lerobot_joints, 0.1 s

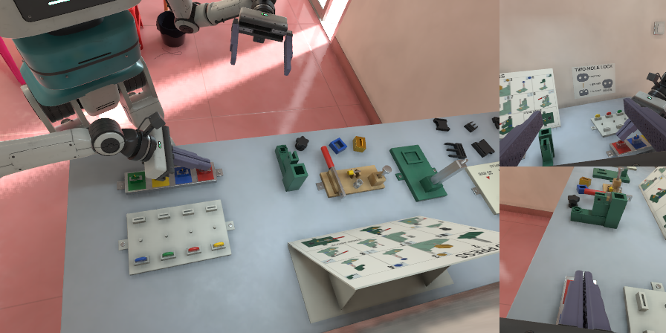R joints 67 28 -91 105 -132 34 24, 476 99 841, 34 71 -62, 91 -42 1, 2. L joints -17 21 49 128 -75 73 -45, 398 317 1025, 76 -64 -7, -64 -76 7, 128. Torso joints 327. Base. Camera 799 -139 1538, -31 41 -86, 61 77 15
{"right_j1.pos": 67.3, "right_j2.pos": 28.3, "right_j3.pos": -91.3, "right_j4.pos": 104.9, "right_j5.pos": -131.5, "right_j6.pos": 34.3, "right_j7.pos": 24.0, "right_grip.pos": 1, "left_j1.pos": -16.9, "left_j2.pos": 21.3, "left_j3.pos": 49.3, "left_j4.pos": 127.6, "left_j5.pos": -74.7, "left_j6.pos": 73.1, "left_j7.pos": -45.0, "left_grip.pos": 100, "t1.pos": 326.8, "forward.pos": 0.0, "left.pos": 0.0, "turn_left.pos": 0.0}

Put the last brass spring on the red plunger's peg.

{"right_j1.pos": 67.2, "right_j2.pos": 28.2, "right_j3.pos": -91.4, "right_j4.pos": 104.8, "right_j5.pos": -131.5, "right_j6.pos": 34.3, "right_j7.pos": 24.0, "right_grip.pos": 10, "left_j1.pos": -16.8, "left_j2.pos": 21.3, "left_j3.pos": 49.3, "left_j4.pos": 127.6, "left_j5.pos": -74.7, "left_j6.pos": 73.1, "left_j7.pos": -45.0, "left_grip.pos": 100, "t1.pos": 326.7, "forward.pos": -0.1, "left.pos": 0.0, "turn_left.pos": 0.0}
